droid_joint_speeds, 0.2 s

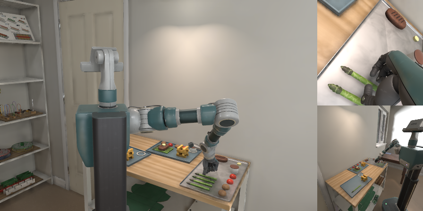R joints 65 122 -112 114 49 -27 66, 191 -549 20, -11 15 -98, 70 -69 -18, 8, tips 18 30 106, 18 64 107, 6 43 74, -10 40 66, -21 39 60. Torso joints 749. Base. Camera -922 28 691, 95 -24 -22, -24 -97 3

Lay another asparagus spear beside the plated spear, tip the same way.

[0.07, -0.04, -0.11, -0.03, -0.11, 0.01, 0.08, 0.91, 0.000, 0.000, 0.000, 0.000, 0.000, 0.000, 0.000, 0.000, 0.000, 0.000, 0.000, 0.000, 0.000, 0.000, 0.000, 0.000, 0.000, 0.000, 0.00]
